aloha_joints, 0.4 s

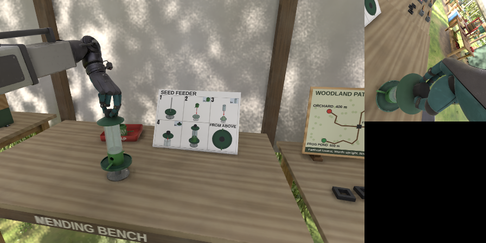R joints 32 96 122 -30 -108 93, 486 -369 270, -3 17 -98, -70 -71 -11, 30, tips 16 22 123, 24 68 123, 6 67 123, -8 28 64, -17 31 57. Torso joints 695. Base. Camera -261 -473 507, 91 -20 -36, -21 -98 -1
[0.552, 1.682, 0.122, -0.528, -1.891, 1.624, 0.32, 0.016, 0.022, 0.123, 0.024, 0.068, 0.123, 0.006, 0.067, 0.123, -0.008, 0.028, 0.064, -0.017, 0.031, 0.057, 0.695, 0.000, 0.000, 0.000]

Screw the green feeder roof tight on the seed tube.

[0.550, 1.693, 0.066, -0.538, -1.557, 1.044, 0.46, 0.015, 0.016, 0.122, 0.024, 0.076, 0.123, 0.006, 0.076, 0.123, -0.008, 0.029, 0.069, -0.017, 0.031, 0.061, 0.695, 0.000, 0.000, 0.000]
